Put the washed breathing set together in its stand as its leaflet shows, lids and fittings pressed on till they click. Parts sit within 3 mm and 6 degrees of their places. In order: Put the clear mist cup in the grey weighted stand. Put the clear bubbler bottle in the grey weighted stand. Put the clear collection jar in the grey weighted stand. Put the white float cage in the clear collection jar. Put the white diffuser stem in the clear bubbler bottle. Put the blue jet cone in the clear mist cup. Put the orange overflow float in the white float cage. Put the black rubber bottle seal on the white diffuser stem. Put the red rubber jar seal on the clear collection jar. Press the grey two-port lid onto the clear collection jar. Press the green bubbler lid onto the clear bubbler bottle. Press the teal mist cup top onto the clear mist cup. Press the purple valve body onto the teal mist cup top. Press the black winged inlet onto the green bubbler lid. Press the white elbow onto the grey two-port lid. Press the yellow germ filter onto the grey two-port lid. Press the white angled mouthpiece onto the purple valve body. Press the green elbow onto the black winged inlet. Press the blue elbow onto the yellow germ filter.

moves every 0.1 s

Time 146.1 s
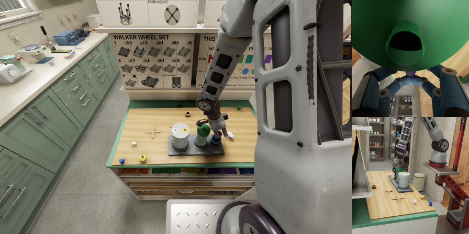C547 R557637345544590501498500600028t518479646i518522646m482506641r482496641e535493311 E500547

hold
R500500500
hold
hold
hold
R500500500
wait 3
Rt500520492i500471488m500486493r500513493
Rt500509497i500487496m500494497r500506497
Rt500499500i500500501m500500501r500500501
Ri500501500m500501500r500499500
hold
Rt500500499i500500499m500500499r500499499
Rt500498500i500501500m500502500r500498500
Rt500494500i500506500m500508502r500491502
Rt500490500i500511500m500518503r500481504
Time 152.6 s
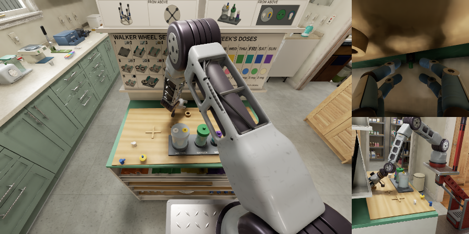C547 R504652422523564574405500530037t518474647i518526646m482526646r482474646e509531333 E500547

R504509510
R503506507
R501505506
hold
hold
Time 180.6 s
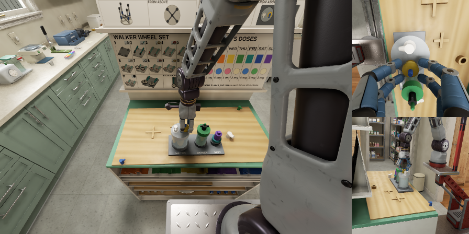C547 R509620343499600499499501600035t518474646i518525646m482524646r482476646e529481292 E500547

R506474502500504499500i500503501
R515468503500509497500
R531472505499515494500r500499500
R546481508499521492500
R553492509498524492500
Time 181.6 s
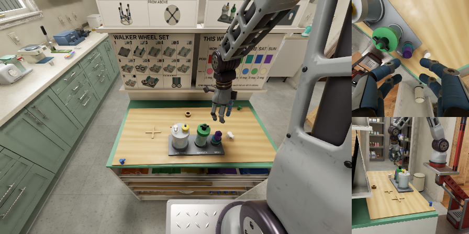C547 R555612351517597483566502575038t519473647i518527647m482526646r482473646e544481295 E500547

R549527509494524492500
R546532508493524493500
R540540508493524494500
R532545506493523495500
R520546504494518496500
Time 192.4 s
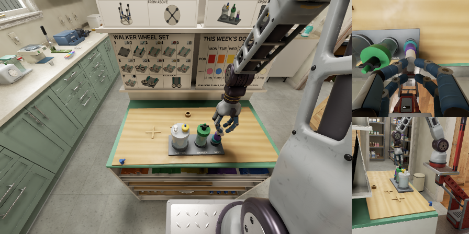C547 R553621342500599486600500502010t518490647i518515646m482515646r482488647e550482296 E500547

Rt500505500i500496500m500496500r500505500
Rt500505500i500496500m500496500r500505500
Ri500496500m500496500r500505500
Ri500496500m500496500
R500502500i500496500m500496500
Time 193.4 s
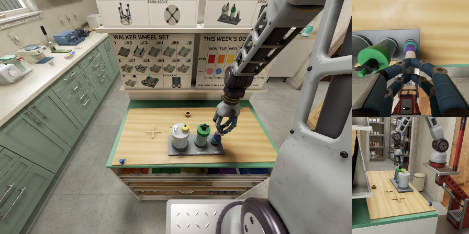C547 R553623342500599486600500502000t518496646i518507646m482507646r482495647e550483297 E500547

R500506500t500523487i500469481m500469481r500532479
R500506499500500500500
R500507499
R500508499
R500508499
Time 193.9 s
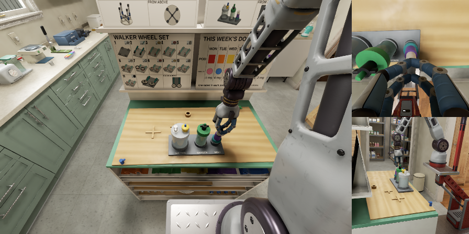C547 R553624342500599487600500502000t518498646i518507646m482506646r482497646e550483299 E500547

R500509498
R500511498
R500500500500500500500
R500500499499500500500t500520488
hold
hold
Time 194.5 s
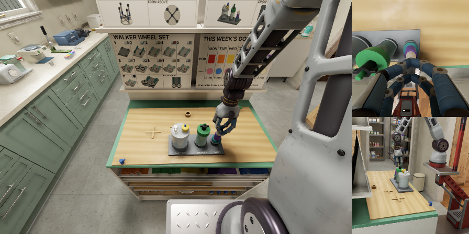C547 R553624342500599487600500502000t518498646i518507646m482506646r482497646e550483298 E500547

hold
hold
R504494502t500519488i500471482m500472482r500529481
R509488506499502500500t500507494i500484491m500484491r500515490
R520487514498510500500t500489499i500505498m500505498r500492498
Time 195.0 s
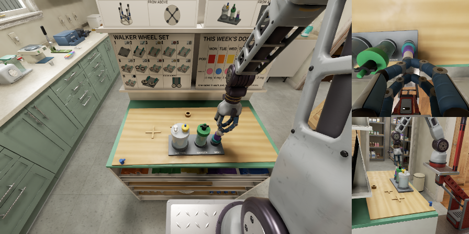C547 R556621344500599486600500499000t518496645i518506645m482507646r482496646e551483297 E500547

R530491522496518500500t500479501i500517501m500517501r500480501
R532497524495524501500i500518502m500518502r500480502
R529502523494528501500r500485502
R528505522494530502500
R528506521494530503500m500502500
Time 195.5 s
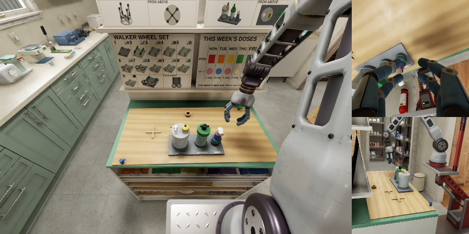C547 R572621356488597478588501452032t518476647i518524646m482524647r482476647e562490306 E500547

R528507520494530503500
R527508521495530504500
R526508521496531504500
R526509520496531505500
R526510520497530505500
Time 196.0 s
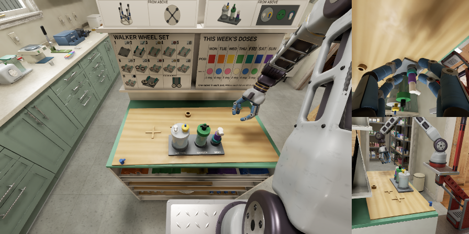C547 R584624366470593481553500415032t518476647i518524646m482524647r482475647e576501314 E500547

R527510520498530505500
R525510520498530506500
R525511520499530506500
R525512520500530506500
R524512520501531506500
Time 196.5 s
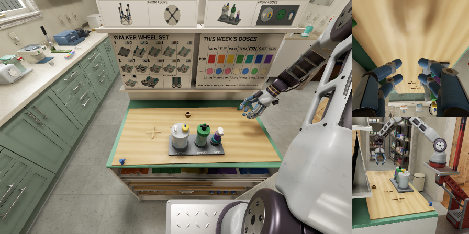C547 R597630377454589500500500400032t518476647i518524646m482524647r482475647e590511317 E500547

R523513520502531506500
R522512520502530506500
R522513520503530506500
R521513521504531505500
R520514521504531505500
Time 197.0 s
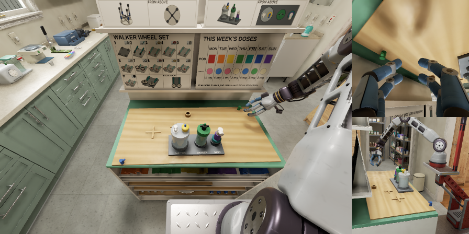C547 R609637389452582531446500416032t518476647i518524646m482524647r482475647e600518316 E500547

R518515522504530505500
R517518525504527503500
R514519528504523502500
R507517526503515501500
R501512519502507500500
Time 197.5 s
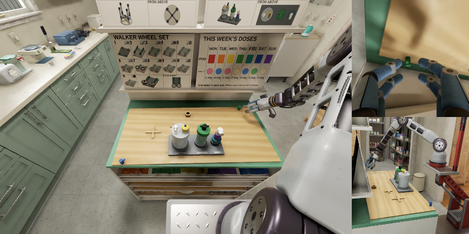C547 R618646404466577555415499448032t518476647i518524646m482524647r482475647e602525320 E500547

R498506510
hold
hold
hold
R498503505
R495506511
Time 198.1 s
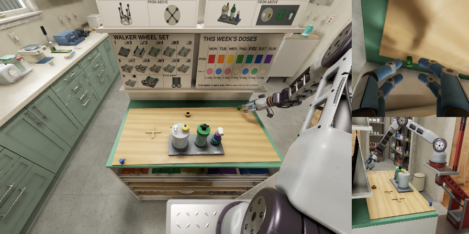C547 R617647407467576555414500449032t518476647i518524646m482524647r482475647e602528322 E500547

R491510518500499500500
R490512521
R489512521500499500500
R491510517
R493507512
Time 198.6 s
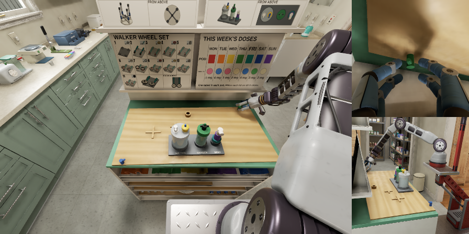C547 R612653416466576555415500447032t518476647i518524646m482524647r482475647e599536328 E500547

R495505508
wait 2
R500500500
hold
Rt500502500i500499500m500498500r500502500
Rt500505500i500495500m500495500r500506500
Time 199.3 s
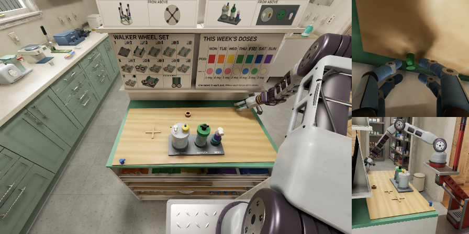C547 R611654419466576555415500447032t518476647i518524646m482524647r482476647e598537329 E500547

R499500501t500508500i500492500m500491500r500509500
Rt500510500i500489500m500489500r500511500
Rt500502499i500497499m500496499r500504499
Rt500508497i500489496m500489496r500511496
Rt500513494i500482492m500483492r500518492
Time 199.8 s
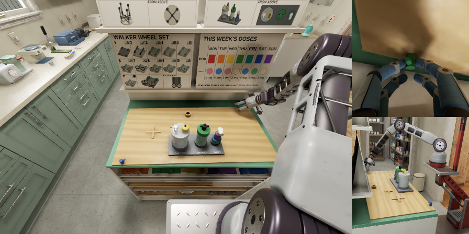C547 R610654419466576555415500447015t518485646i518515646m482513645r482487646e598537329 E500547

Rt500516493i500478490m500480490r500521490
Rt500515494i500480491m500486493r500514493
R501500499i500479491m500487494r500513494
R503496494
R507490487500501500500
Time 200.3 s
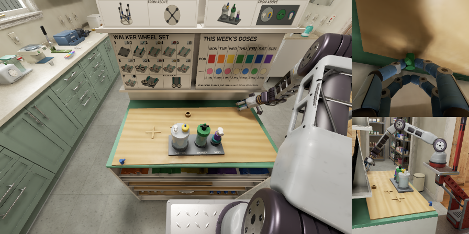C547 R611653418466576555415500447011t518487646i518514645m482506643r482495643e598536328 E500547

R512483477500504500500
R515476468500507500500
R516470460500512500500
R516467457499516499500
R515465455499517499500
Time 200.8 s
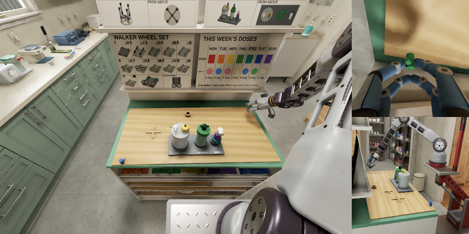C547 R619640400477576560407501463011t518487646i518514645m482506643r482495643e599517316 E500547

R513464455499517500500
R513463455499517500500
R511463456499517500500
R511463456498518500500
R510464456498518500500
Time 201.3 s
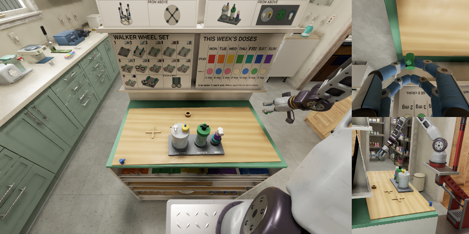C547 R627620376497577564400500495011t518487646i518514645m482506643r482495643e593494296 E500547

R510464456499518500500
R509464456499517500500
R508467459499514500500
R508473463499511499500
R506484471499507500500
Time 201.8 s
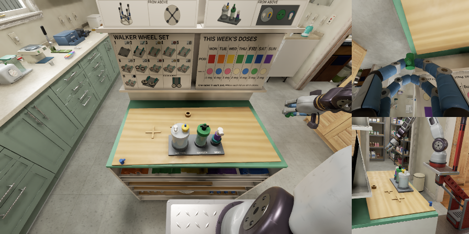C547 R632604356514578562402500521011t518487646i518514645m482506643r482495643e581479276 E500547

R504493480
R502498491
R500500497
hold
hold
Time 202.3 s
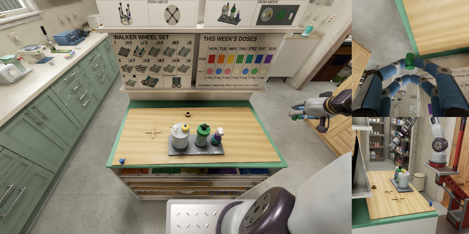C547 R633601348516578560403500525011t518487646i518514645m482506643r482495643e579477272 E500547

hold
B500505500
B500514500
B500524500
B500534500
B500543501
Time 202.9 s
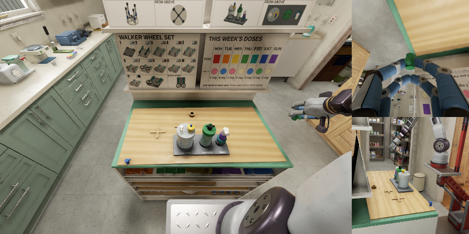C547 R633601348516578560403500525011t518487646i518514645m482506643r482495643e579477272 E500547

B500551501
B500557501
B500562500
B500565500
B500568501
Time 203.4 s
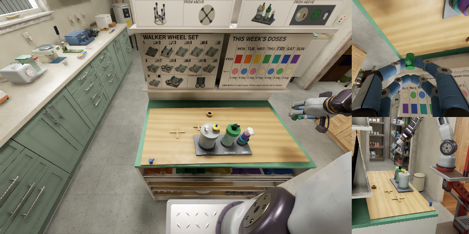C547 R633601348516578560403501525011t518487646i518514645m482506643r482495643e579477272 E500547

B500569501
B501569501
B501567500
R500500500 B500564500
B500559501
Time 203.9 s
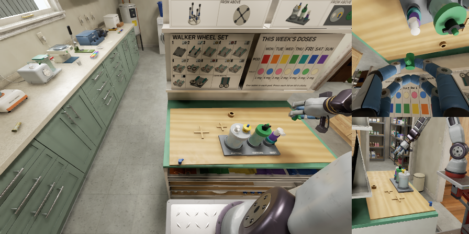C547 R633601348516578560403501525011t518487646i518514645m482506643r482495643e579477272 E500547

Rt500516493i500480492 B500552501
B500545501
B500537500
B500528500
B500518500
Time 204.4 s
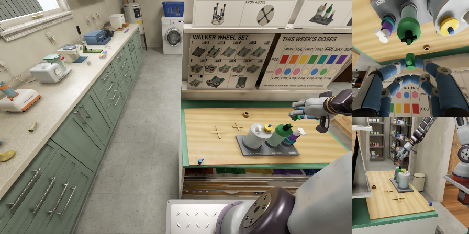C547 R633601348516578560403501525011t518487646i518514646m482506643r482495643e579477272 E500547

B500508500
Rt500514493i500479490
hold
hold
hold
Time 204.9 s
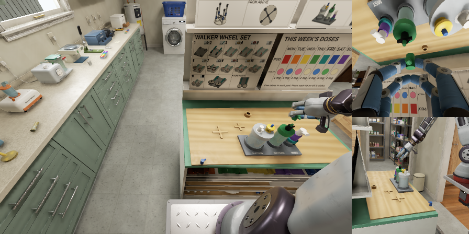C547 R633601348516578560403501525011t518487646i518514646m482506643r482495643e579477272 E500547

R501505500
R503510499
R505512499500501500500
R506509499
R504506500
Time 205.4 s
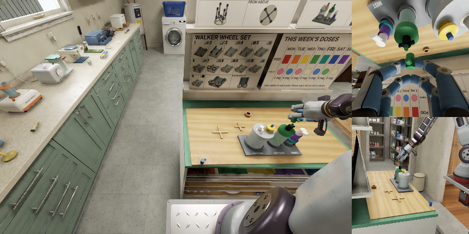C547 R635605348517578560404500526011t518487646i518514646m482506643r482495643e582479274 E500547

hold
hold
hold
R501501500
R502503499500501500500
R503504499500501501500
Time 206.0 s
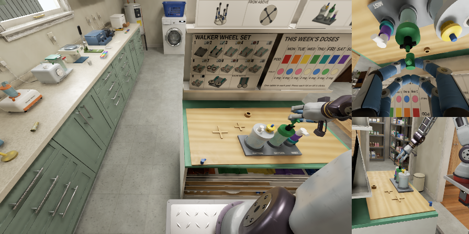C547 R636606348517578560404501527011t518487646i518514646m482506643r482495643e584480275 E500547

R503504499
R504505500500501501500
R503505500
R501505500
R500505500
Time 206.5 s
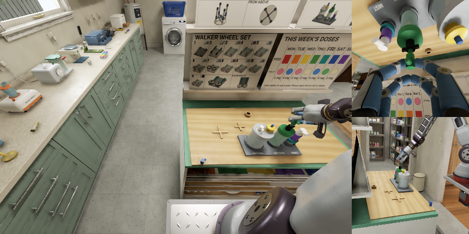C547 R637609348517578560404499528011t518487646i518514646m482506643r482495643e586481276 E500547

R500506500
R500506500
R500506500
R500506500
R500505500
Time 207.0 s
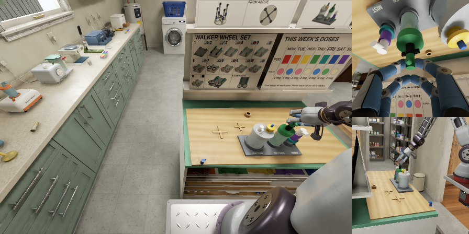C547 R637612348517578560404499528011t518487646i518514646m482506643r482495643e588483278 E500547

R499506500
R500507500
R500507500
R500500500
hold
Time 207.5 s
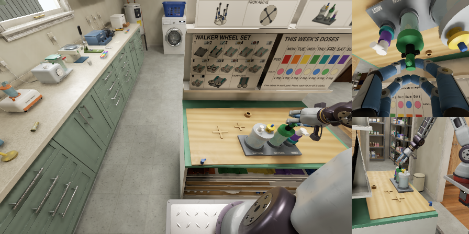C547 R637612348517578560404499528011t518488645i518514645m482506643r482495643e588483278 E500547

hold
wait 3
Rt501511496i499484494m500490496r500510495
R500500501t500504499i500494499m500497499r500503499
Rt500499500i500500501m500501500r500499500
Ri500501500
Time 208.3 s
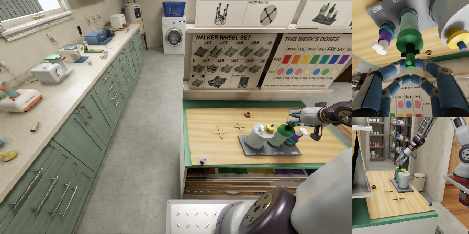C547 R637612348517578560404499528014t518486646i518515646m482507643r482493644e588483278 E500547

Rt500499499
Ri500501499m500501499r500499499
Rt500497500i500503500m500503500r500497500
R500499500t500492501i500508500m500510502r500490502
R500492500t500490501i500509501m500513503r500486503
R498483499500499500500t500494501i500506501m500512503r500487503
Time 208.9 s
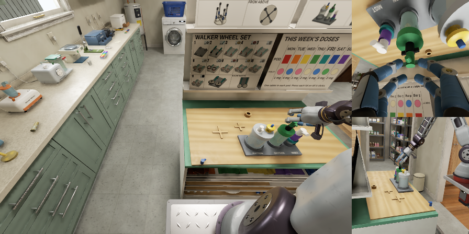C547 R637610348517578560404499528031t518477646i518524646m482518645r482483645e587482278 E500547

R488476496500494500500i500502501m500508502
R476475493501487500500m500505501r500495501
R464483489501479500500
R457495487500473500500
R456504486500469500500
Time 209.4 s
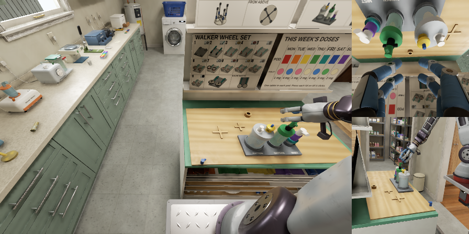C547 R620602343496578562400500494033t518476646i518525647m482524647r482476647e579476269 E500547

R457507487501468501500
R458510487500468501500
R458510488500468501500
R458511488500468501500
R458512488500468501500
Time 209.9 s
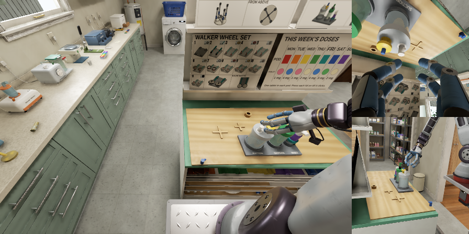C547 R596607335462578550420500440033t518476646i518525647m482524647r482476647e581478271 E500547

R458513489501468501500
R458514489501468501500
R459515489500469501500
R459515489500469501500
R459515489500469501500
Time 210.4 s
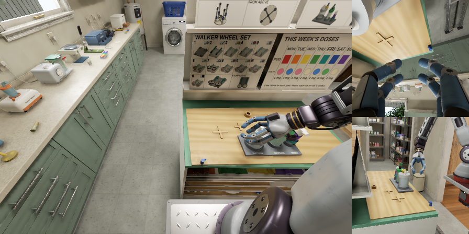C547 R573615328440577522466500406033t518476646i518525647m482524647r482476647e582482282 E500547

R459516489500469501500
R459517490500469501500
R460518490500469501500
R460518490500469500500
R460520490500469500500
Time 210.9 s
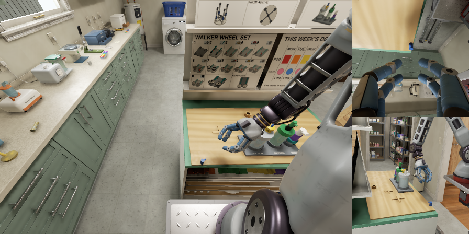C547 R551625322438577485524500403033t518476646i518525647m482524647r482476647e576488298 E500547

R460522490500469500500
R460524490500470501500
R461527490500475501500
R466529491500482500500
R476525493500490500500
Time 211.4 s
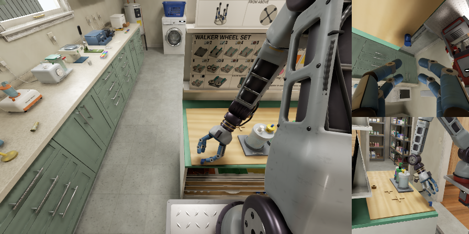C547 R531639316451577459564500423033t518476646i518525647m482524647r482476647e560498317 E500547

R488519496500496500500
R496511499
hold
hold
hold
R500505501
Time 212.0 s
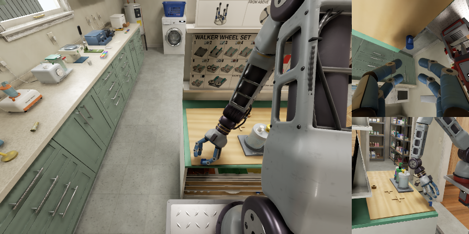C547 R529643315451576458565500424033t518476646i518525647m482524647r482476647e557503321 E500547

R501510502
R502517503
R503520503500499500500
R502520502
R501516501
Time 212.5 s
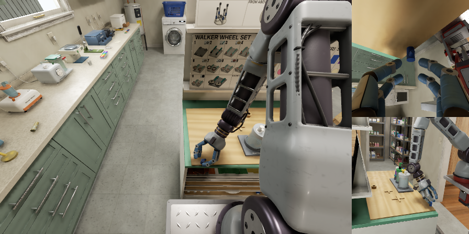C547 R530651316451576457566500425033t518476646i518525647m482524647r482476647e558510328 E500547

R500511500
R500508500
hold
hold
hold
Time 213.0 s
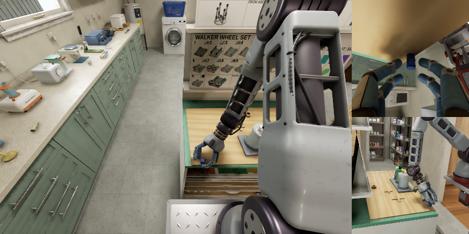C547 R530655316451576457566500425033t518476646i518525647m482524647r482476647e559514330 E500547

hold
Rt500501500i500497500m500498500r500502500
Rt500505500i500494500m500495500r500505500
Rt500508500i500491500m500492500r500509500
Rt500510500m500490500r500511500
Rt500505500i500494500m500495500r500505500
Rt500505500i500494500m500495500r500505500
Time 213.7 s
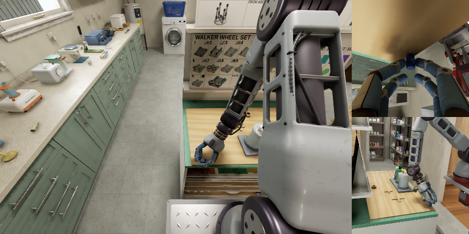C547 R530655316451576458566500425016t518485647i518516647m482516647r482485647e559513330 E500547

Rt500503498i500493497m500496498r500505498
Rt500509496i500485493m500487494r500513494
Rt500515493i500478489m500481491r500519490
Rt500516493i500478489m500483492r500517491
Ri500478490r500514493
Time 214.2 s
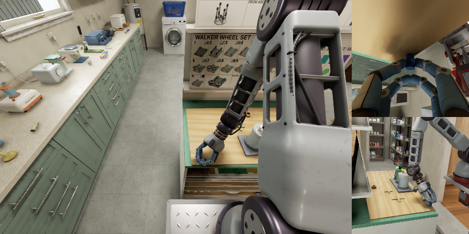C547 R530655316451576458566500425011t518487646i518514646m482506643r482495643e559513330 E500547

hold
hold
hold
R501493500
R503484501500501500500
R510473504500504500500
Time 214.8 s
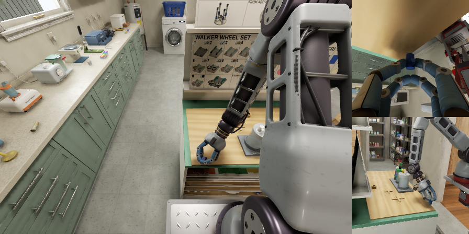C547 R531650317451576458565500424011t518487646i518514646m482506643r482495643e559510328 E500547

R519466507500509500500
R528464509500517500500
R533466510500525500500
R535469511500529500500
R535471511500530500500
